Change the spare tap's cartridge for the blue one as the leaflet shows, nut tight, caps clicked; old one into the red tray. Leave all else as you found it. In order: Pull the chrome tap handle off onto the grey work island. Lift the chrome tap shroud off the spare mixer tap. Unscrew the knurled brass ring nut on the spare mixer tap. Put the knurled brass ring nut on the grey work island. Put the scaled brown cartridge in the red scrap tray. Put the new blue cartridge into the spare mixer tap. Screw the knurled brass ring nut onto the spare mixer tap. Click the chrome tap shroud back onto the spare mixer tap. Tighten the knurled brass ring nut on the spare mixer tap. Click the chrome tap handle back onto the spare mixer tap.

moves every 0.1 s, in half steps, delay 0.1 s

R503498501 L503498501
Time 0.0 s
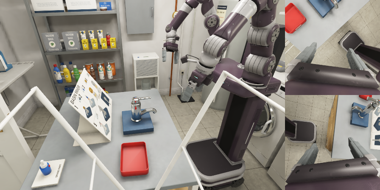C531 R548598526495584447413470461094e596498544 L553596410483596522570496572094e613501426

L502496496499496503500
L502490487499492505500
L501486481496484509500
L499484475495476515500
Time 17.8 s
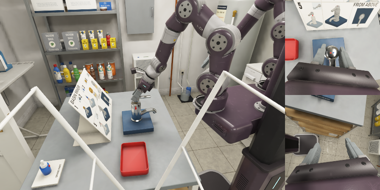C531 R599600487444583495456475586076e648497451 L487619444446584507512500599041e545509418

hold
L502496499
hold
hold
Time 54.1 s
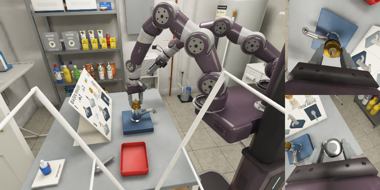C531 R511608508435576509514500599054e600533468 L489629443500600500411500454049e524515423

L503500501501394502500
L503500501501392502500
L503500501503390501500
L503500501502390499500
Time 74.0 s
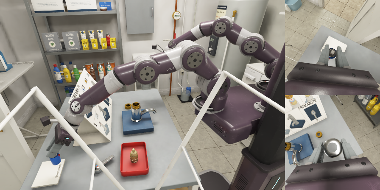C531 R511608508435576509514500599054e601533468 L409629363440575471456499590023e503554387

L587452538
L584454546
L587460551
L585464555
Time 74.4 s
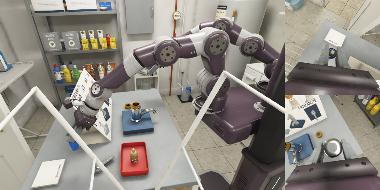C531 R511608508435576509514500599054e601533468 L428618371440575471456500590024e520540392

L583468558
L582472561e567462524
Re498498501 L579476565e557454522
Re498502501 L579478568e541440523
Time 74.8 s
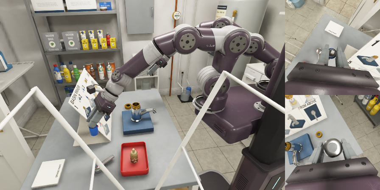C531 R511608508435576509514500599054e600533468 L446611384440575471456500590024e537532398

Re500504500 L578482570e529432522
Re500504500 L575484574e523436524
Re499504498 L571486574e520450523
Re500504500 L571488579e520458526
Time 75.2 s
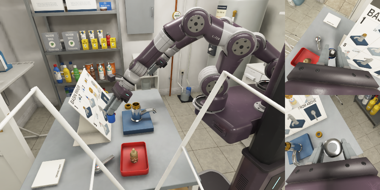C531 R511608508435576509514500599054e600534468 L462608400441575471456500590024e546519402

Re500504500 L570492580e513466527
Re500504500 L568496581e506470531
Re500504500 L564498583e502474538
Re500504500 L561502585e497480546
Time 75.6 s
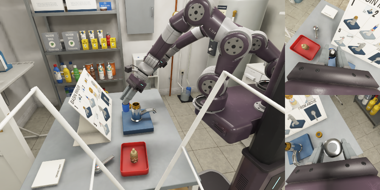C531 R511608508435576509514500599054e601534468 L477606418441575471456500590024e551511408

L556506588
L552510590502502499500
L544514588
L534516578
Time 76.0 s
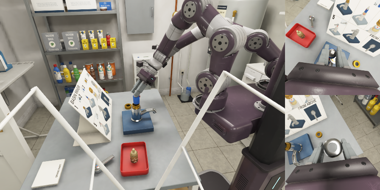C531 R511608508435576509514500599054e601534468 L489608437441575471457500590024e551510418

L523514560
L513510539
L506504518
hold
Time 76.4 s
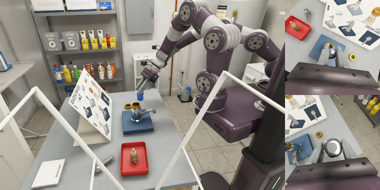C531 R511608508435576509514500599054e601534468 L493611448441575471457500590023e551513427

L503496501
hold
hold
hold
hold
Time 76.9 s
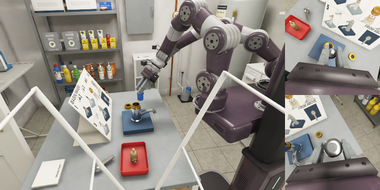C531 R511608508435576509514500599054e601534468 L493611449441576472457500590023e551513428

L501498497
hold
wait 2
L492494491
L481494479500498500500
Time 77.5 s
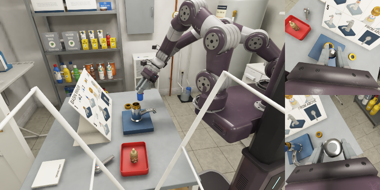C531 R511608508435576509514500599054e601534468 L493611449441576472457500590024e550513428

L476500470
L475508468
L483512480
L496514493
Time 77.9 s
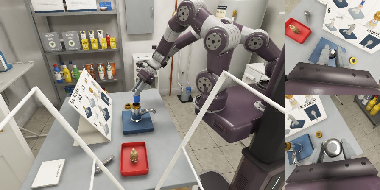C531 R511608508435575509514500599054e601534468 L487612443442576471456500590023e548513425

L503512498
L504512500501498502500
L503510498
L502508499500500500500
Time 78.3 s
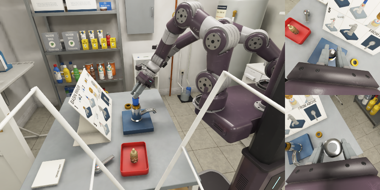C531 R511608508435575509514500599054e601534468 L487615442441575471455500589024e546516427

L502504499
hold
hold
L502510499
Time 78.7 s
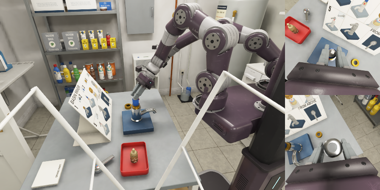C531 R511608508435576509514500599054e601534468 L487617442441576471455500589024e546516427

L502522499
L503524501
L503522501
L502518499
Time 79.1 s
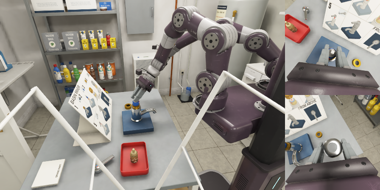C531 R511608508435575509514500599054e601534468 L487622442441575471455500589024e544519429

L502514499
L502510499
L502508499
L502504499
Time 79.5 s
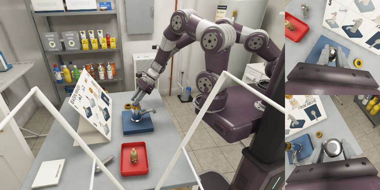C531 R511608508435575509514500599054e601534468 L487625442441576471455500589024e543522431

hold
hold
L502500499
L502498499500500500539
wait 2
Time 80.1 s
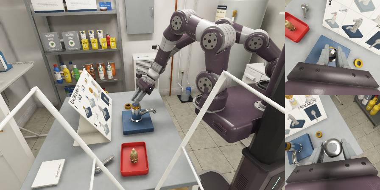C531 R511608508435575509514500599054e601534468 L487625442441575470455500589028e543522431

hold
L504494500
L507484500
L510476501
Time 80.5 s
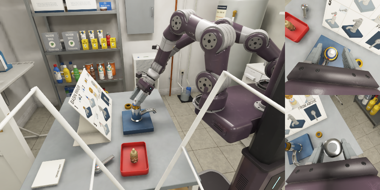C531 R511608508435576509514500599054e601534468 L487625442441575470455500589063e543522431

Re498504501 L508482502e499482505
Re500506500 Le486484520
hold
hold
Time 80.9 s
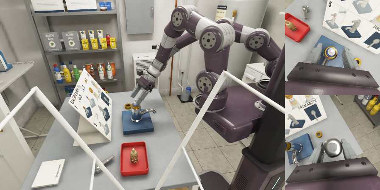C531 R511608508435575509514500599054e601535468 L488622443441575471455500589063e543518432

hold
hold
hold
hold
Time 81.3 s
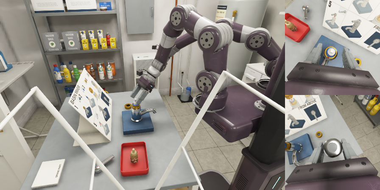C531 R511608508435576509514500599054e601535467 L488622443441575470455500589063e543518432

L503496501500504500508
L505488504499514498500
L507478508496526498500
L506476510496532498500
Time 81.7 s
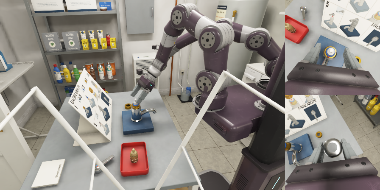C531 R511608508435576509514500599054e601535468 L488621444440576474462501592071e544517431

L505476516496534498500
L500480521495536496500
L496482525495536496500
L494484526495536499500
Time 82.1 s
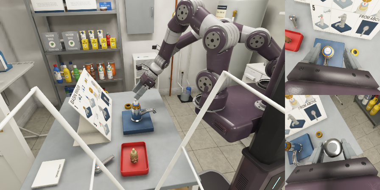C531 R511608508435576509514500599054e601535468 L488616448437577488488505599071e547513426

L494488529496536500500
L492490530496536498500
L492492530496536498500
L489496529496536500500
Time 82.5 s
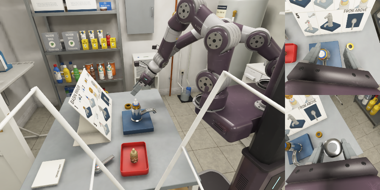C531 R511608508435575509514500599054e601535468 L486614455437578503516509598071e547511424

L490498531496536500500
L490500531495536499500
L489502532495536499500
L488506535496536500500
